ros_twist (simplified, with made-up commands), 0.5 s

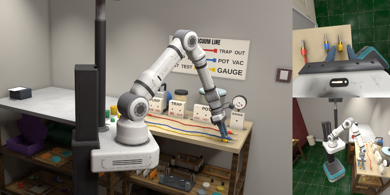R 595 143 45, 30 -26 -92, -63 -77 1, 36. Base. Camera -162 -1274 636, 21 95 -25, 98 -20 4

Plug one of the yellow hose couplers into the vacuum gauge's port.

twist: {linear: {x: 0.008, y: 0.004, z: -0.053}, angular: {x: 0.00, y: -0.02, z: 0.02}}
gripper: {position: 0.036}
cmd_vel: {linear: {x: 0.000, y: 0.000}, angular: {z: 0.000}}
